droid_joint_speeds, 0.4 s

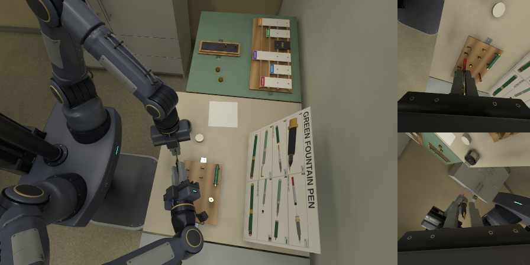R joints 18 51 24 90 35 69 -165, 456 -12 202, -30 92 -26, -66 -40 -64, 21. L joints -33 27 -14 106 0 45 -52, 437 45 196, 8 -25 -96, 95 31 0, 5. Torso joints 528. Base. Camera 575 -185 895, -9 40 -91, 99 14 -4

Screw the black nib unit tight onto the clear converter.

[0.00, 0.00, 0.00, 0.00, 0.00, 0.00, -0.01, 0.94, 0.00, 0.00, 0.00, 0.00, 0.00, 0.00, 0.00, 1.00, 0.000, 0.000, 0.000, 0.000]
